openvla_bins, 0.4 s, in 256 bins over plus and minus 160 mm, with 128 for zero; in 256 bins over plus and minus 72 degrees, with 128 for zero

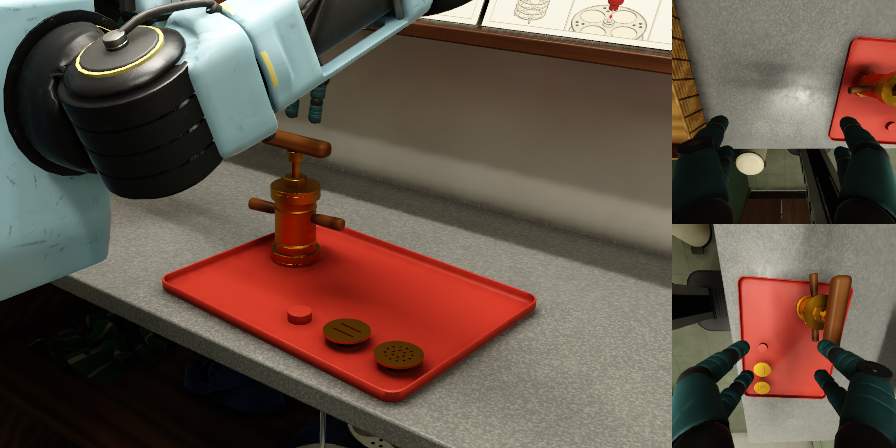R -67 -128 1030, -1 91 40, 60 -32 73, 70, tips 19 -43 131, 19 43 131, -19 43 131, -19 -43 131. L -255 -212 1204, -2 93 38, 79 25 -57, 112, tips 19 66 131, 19 -66 131, -19 -66 131, -19 66 131. Camera 502, 2 -92 -38

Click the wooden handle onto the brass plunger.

124 133 101 128 128 128 160 128 128 128 128 128 128 128 128 128 128 128 128 128 128 128 128 128 128 255 128 128 128 128 128 128 128 128 128 128 128 128
